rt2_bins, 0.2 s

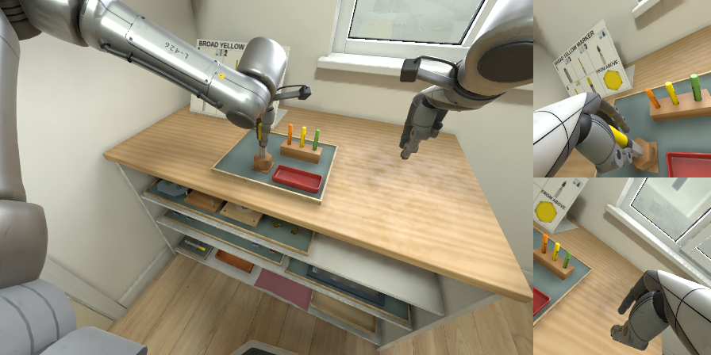R 541 -171 182, 0 0 -100, 99 -16 0, 10, tips 15 31 134, 17 69 135, 7 47 80, -11 43 71. L 615 148 110, -1 1 -100, -93 -36 0, 23, tips 15 -31 133, 26 -71 135, 6 -70 135, -11 -45 65. Base. Camera 136 20 416, 72 18 -68, 24 -97 0

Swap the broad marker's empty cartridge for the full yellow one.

0 128 128 128 128 128 128 229 128 128 128 128 128 128 128 128 128 128 128 128 127 128 128 129 129 45 194 128 129 129 128 128 128 128 128 128 128 129 130 128 128 128
